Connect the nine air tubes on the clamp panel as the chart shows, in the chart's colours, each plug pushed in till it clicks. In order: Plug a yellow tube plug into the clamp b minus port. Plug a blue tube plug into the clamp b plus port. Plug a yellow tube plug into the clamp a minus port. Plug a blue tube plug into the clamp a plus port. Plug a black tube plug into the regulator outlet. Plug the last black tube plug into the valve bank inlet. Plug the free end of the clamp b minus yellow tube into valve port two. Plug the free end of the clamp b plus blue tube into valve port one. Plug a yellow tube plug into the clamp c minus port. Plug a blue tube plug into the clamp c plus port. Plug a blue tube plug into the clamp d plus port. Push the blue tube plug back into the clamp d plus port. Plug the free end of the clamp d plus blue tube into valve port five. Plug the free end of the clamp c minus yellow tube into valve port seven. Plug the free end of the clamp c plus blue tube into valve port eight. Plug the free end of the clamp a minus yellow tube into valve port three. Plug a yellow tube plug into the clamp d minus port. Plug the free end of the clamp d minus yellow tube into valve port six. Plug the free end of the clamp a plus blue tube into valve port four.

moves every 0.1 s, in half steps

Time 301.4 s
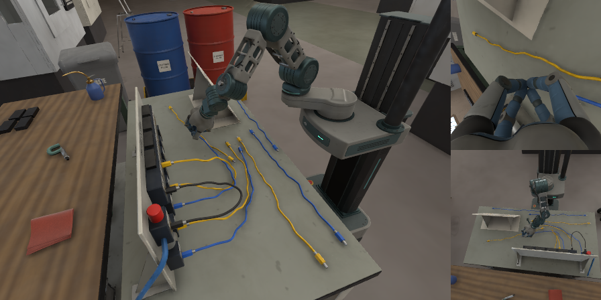C540 R459638449453578542494544411006t500491657i515500655m500516655r492500658e531537438

R536446416500476498500t500525483i468500478m500468478r538500469e558464496
R535444411500474498500t500524483i468500477
R535442411498474498500
R531442409498472498500m500468477
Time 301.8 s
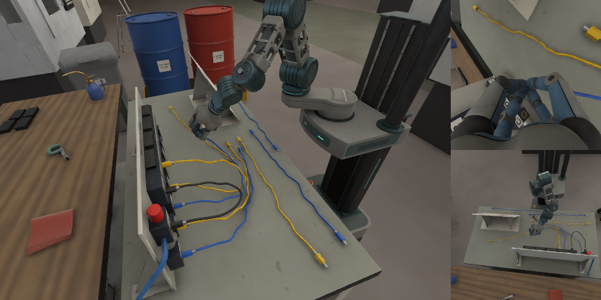C540 R466628432447578533509544411005t500491657i515500655m500516655r492500658e542530437

R526442407500472498500t500524483
R521440408500472498500
R520438406498472498500
R515440407498470500500
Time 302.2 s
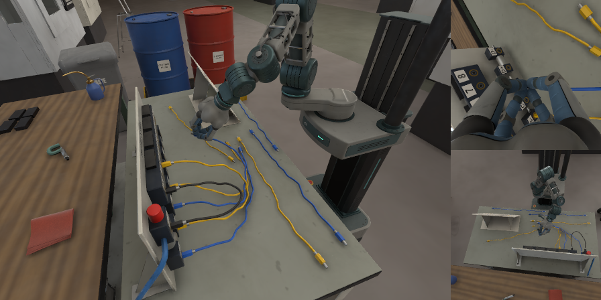C540 R471614410442579519531543415005t500491657i515500655m500516655r492500658e550525437

R512442406500470500500
R506448401500468498500
R501456396500466498500
R495458397498466498500m500469477
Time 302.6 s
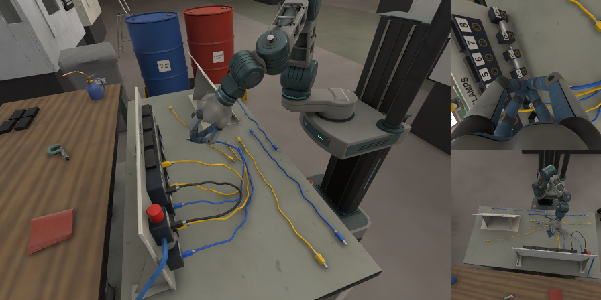C540 R472603389440580505551543425005t500491657i515500655m500516655r492500658e553524433

R491460398498464498500
R483468398500462500500
R477480397500462500500
R472496402498464498500
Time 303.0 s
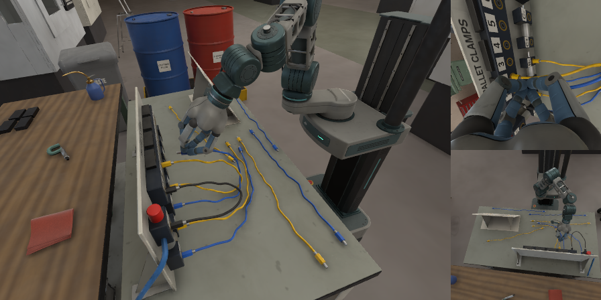C540 R468597366442581490569542441005t500491657i515500655m500516655r492500658e550526426

R471508416498468500500
R478520448498480500500
R491528476498490500500
R497524493
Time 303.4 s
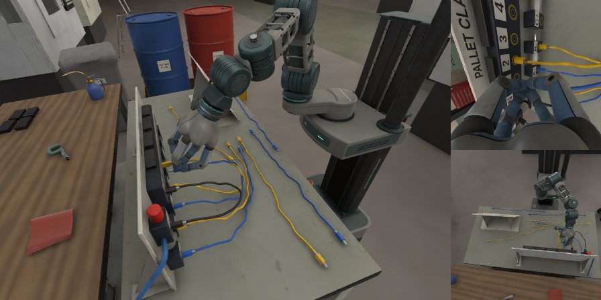C540 R465602357445581482577541451005t500491657i515500655m500516655r492500658e545529420

R498514500
R500506498
R500504498
hold
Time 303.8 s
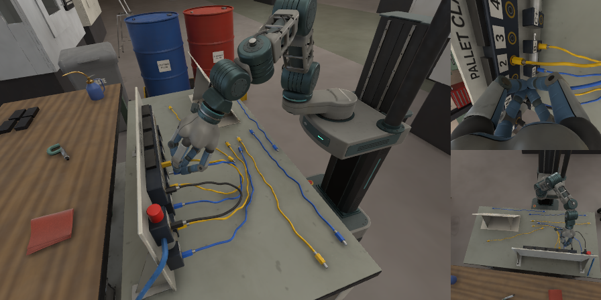C540 R464603356444581482576541451005t500491657i515500655m500516655r492500658e545530420

hold
hold
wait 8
R488502498500502500500
R479504494500504500500
